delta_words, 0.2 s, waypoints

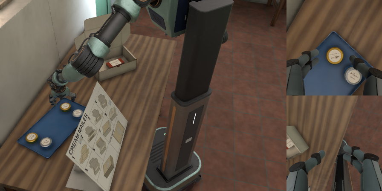R 224 951 1540, -13 99 -2, 98 13 11, 44, tips 0 -31 146, 12 30 146, -12 30 146. L -374 1096 1059, -7 94 33, 98 0 22, 76, tips 0 47 145, 12 -46 146, -12 -46 147. Base. Camera 1944, 3 70 72, 100 -5 0

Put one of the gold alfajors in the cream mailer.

R right 0 tipaway 0 open 1t500500500i500501500m500500500 L down 33 tipaway 0i500500500m500500500 B500500500
